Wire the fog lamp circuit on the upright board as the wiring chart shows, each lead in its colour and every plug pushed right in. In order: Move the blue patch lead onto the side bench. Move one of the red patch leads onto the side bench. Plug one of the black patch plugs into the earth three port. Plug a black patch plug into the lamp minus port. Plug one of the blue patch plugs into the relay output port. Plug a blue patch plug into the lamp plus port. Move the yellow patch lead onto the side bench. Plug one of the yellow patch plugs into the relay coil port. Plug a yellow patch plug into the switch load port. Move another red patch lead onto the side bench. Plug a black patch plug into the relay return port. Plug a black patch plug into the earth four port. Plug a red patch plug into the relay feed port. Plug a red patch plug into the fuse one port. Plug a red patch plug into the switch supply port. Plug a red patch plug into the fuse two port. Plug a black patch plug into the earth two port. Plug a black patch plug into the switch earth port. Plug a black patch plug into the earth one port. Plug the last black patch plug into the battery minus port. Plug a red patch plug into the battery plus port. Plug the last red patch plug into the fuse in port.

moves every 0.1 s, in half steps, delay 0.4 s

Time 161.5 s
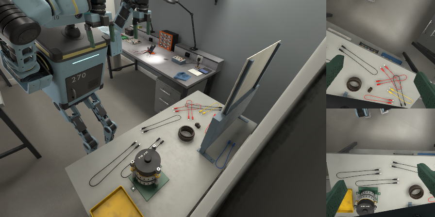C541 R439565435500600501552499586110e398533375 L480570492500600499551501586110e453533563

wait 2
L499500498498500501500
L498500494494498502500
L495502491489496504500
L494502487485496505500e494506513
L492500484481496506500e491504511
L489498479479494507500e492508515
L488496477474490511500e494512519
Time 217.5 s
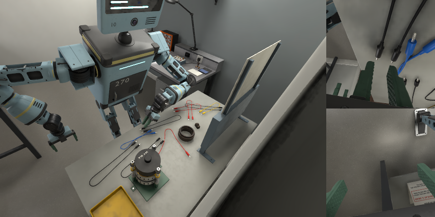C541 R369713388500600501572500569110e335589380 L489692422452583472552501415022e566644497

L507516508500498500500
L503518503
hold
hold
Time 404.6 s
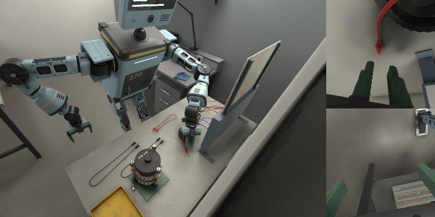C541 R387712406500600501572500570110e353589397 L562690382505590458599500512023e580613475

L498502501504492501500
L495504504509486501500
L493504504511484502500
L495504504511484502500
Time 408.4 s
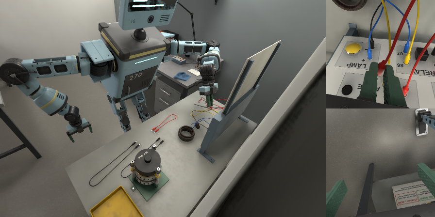C541 R387712406500600501572500570110e353589397 L593642427527588461583500556011e600587522

L566506520497490497500e496506525
L551502487499494496500
L528502482499498498500
hold
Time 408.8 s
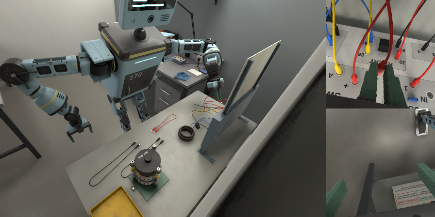C541 R387712406500600501572500570110e353589397 L611641443536584459575500567011e598589542

L500498500
hold
hold
hold
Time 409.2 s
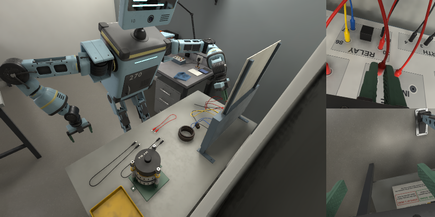C541 R387712406500600501572500570110e353589397 L622643443540583460571500570011e598590543

L499500498
hold
hold
hold
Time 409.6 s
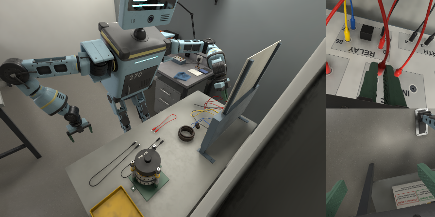C541 R387712406500600501572500570110e353589397 L622642443540582460571500570011e598590543

hold
hold
L513498487
L521498476
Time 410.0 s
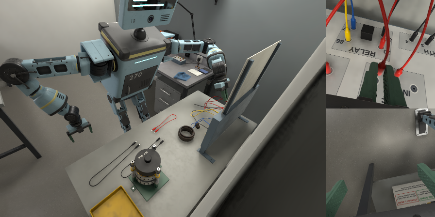C541 R387712406500600501572500570110e353589397 L622642443540583460571500570011e598590542

L518500479
L513500487
L510498492
L509498490
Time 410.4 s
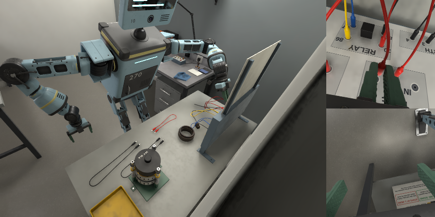C541 R387712406500600501572500570110e353589397 L623642441540582460571500570011e599590541

hold
hold
hold
L507500496
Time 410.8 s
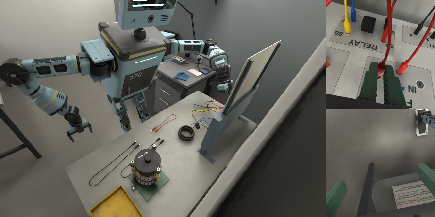C541 R387712406500600501572500570110e353589397 L626642439540583460571500570011e599590538

L508500493
hold
hold
hold
L509500490
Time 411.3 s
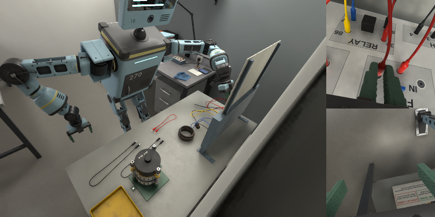C541 R387712406500600501572500570110e353589397 L626642438539583460571500570011e599590537

L516500484
L521500480
L524500477
L520500483
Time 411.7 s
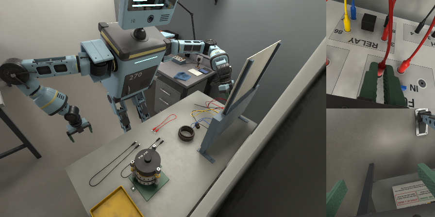C541 R387712406500600501572500570110e353589397 L627642438539583460571500570011e599590537

hold
L512500492
L506500498
L504500499
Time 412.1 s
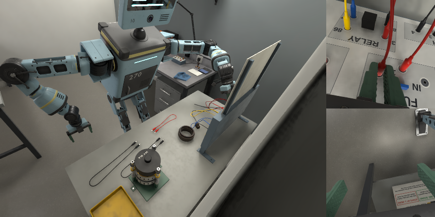C541 R386712406500600500572500570110e353589397 L628642436538584461571500570011e600590534

hold
hold
hold
L500500500500500500500
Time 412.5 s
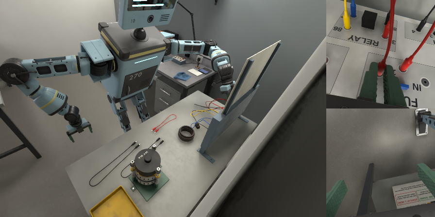C541 R387712406500600501572500570110e353589397 L628642436539583461572500570011e600590534

hold
hold
hold
L500500500500500500510
L500500500500500500506
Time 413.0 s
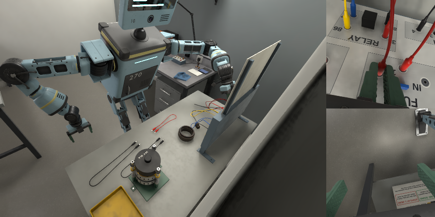C541 R387712406500600501572500570110e353589397 L628642436539583460572500570011e600590535

hold
hold
L492492509501498502500
L474468528507494508500
L457456546516490516505
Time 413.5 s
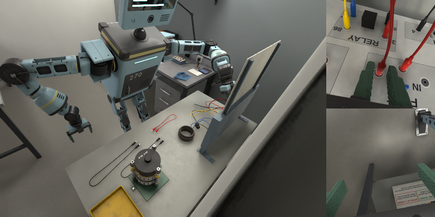C541 R387712406500600501572500570110e353589397 L628642436539583460572500570017e600590535

L445472557526486527500
L446492554527478531500
L463500536518468521500e500482487
L484500514504464505500
